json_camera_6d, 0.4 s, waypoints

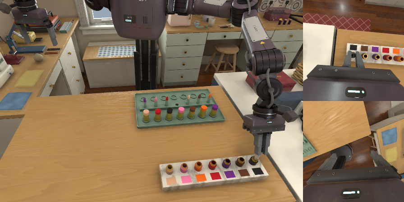R -447 -242 744, -1 75 66, -98 -13 13, 110. L 360 162 604, 5 97 23, -99 7 -10, 12. Base. Camera 1500, 1 -75 -66
{"right": {"position": [-0.447, -0.242, 0.744], "rotation": [-0.178, 0.651, -0.738, -0.984, -0.127, 0.126], "gripper": 0.110}, "left": {"position": [0.360, 0.162, 0.604], "rotation": [0.111, 0.219, -0.969, -0.993, 0.071, -0.098], "gripper": 0.012}, "base": [0.000, 0.000, 0.000]}

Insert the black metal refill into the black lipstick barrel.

{"right": {"position": [-0.447, -0.243, 0.744], "rotation": [-0.178, 0.651, -0.738, -0.984, -0.127, 0.126], "gripper": 0.110}, "left": {"position": [0.359, 0.164, 0.605], "rotation": [0.111, 0.219, -0.969, -0.993, 0.071, -0.097], "gripper": 0.000}, "base": [0.000, 0.000, 0.000]}
